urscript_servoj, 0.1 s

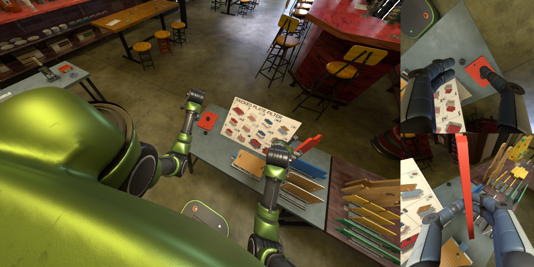R joints -17 2 115 -22 -60 121, 610 -219 295, 55 -69 -46, -68 -69 22, 5, tips 0 -11 144, 12 12 146, -12 12 146. L joints 14 16 103 -22 -86 -149, 573 386 232, 0 0 -100, 64 77 0, 46, tips 0 32 146, 12 -31 147, -12 -31 147. Torso joints 748. Base. Camera 94 38 920, 47 29 -84, 53 -85 0
servoj([-0.2912, 0.0278, 2.0086, -0.3881, -1.0537, 2.1192]) # right
rq_move(245) # right
set_thumb([0.000, -0.011, 0.144]) # right
set_index([0.012, 0.012, 0.146]) # right
set_middle([-0.012, 0.012, 0.146]) # right
servoj([0.2437, 0.2855, 1.8030, -0.3888, -1.4976, -2.5980]) # left
rq_move(162) # left
set_thumb([0.000, 0.032, 0.146]) # left
set_index([0.012, -0.031, 0.147]) # left
set_middle([-0.012, -0.031, 0.147]) # left
set_torso([0.748])
set_base([0.000, 0.000, 0.0000])

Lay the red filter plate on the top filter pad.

servoj([-0.4108, -0.0853, 2.0145, -0.5099, -0.9841, 1.9296]) # right
rq_move(255) # right
set_thumb([0.000, 0.017, 0.128]) # right
set_index([0.012, -0.013, 0.134]) # right
set_middle([-0.012, -0.013, 0.134]) # right
set_base([0.000, 0.000, 0.0004])
